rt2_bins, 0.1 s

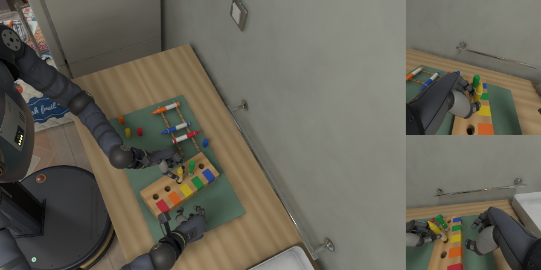R 583 -214 179, -6 71 -71, 100 7 -1, 16, tips 15 25 125, 15 69 126, 7 44 74, -10 40 66, -21 40 59. L 566 -74 134, 53 -47 -71, -65 -76 0, 6, tips 15 -32 124, 16 -59 125, 6 -45 62, -10 -43 56, -22 -42 51. Base. Camera 491 -528 1302, 13 45 -88, 99 -12 9

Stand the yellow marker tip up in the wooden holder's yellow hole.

0 128 128 128 128 128 128 214 128 128 128 128 128 128 128 128 128 128 128 128 128 128 128 128 128 126 128 128 128 255 128 128 128 128 128 128 128 128 128 128 128 128 128 128 128 128 128 128
